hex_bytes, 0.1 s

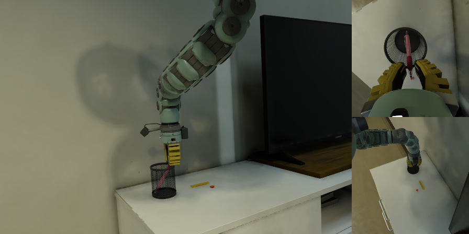R -26 218 875, 0 100 1, -25 -1 97, 20. Camera 329, -1 8 100, 100 7 0

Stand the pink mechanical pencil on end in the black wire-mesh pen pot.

80880380D800800800C8F
